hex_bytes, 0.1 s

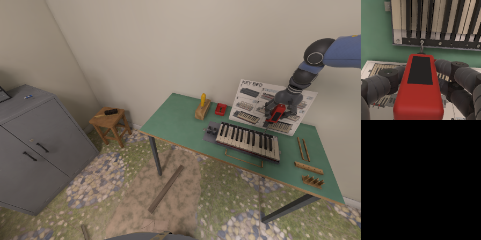R 536 509 573, 9 98 15, -91 2 41, 36, tips 0 -30 176, 15 28 177, -15 28 177. Base. Camera 705, -1 69 73, 100 1 0

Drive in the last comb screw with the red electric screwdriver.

8308137E7800800800DCB800800800800800800800800800800800800
